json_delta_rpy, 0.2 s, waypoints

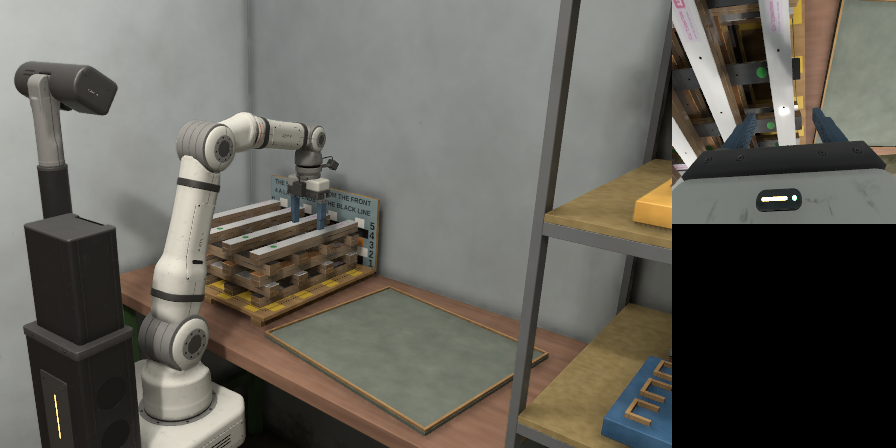R 545 21 214, -1 0 -100, -10 -99 0, 81. Base. Camera -692 -918 694, 79 54 -30, 57 -82 2

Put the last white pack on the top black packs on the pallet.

{"arm": {"position": {"x": -21.0, "y": 1.9, "z": 47.8}, "grip": 1.00}, "base": {"forward": -0.2, "left": 0.0, "turn_left": 0.0}}
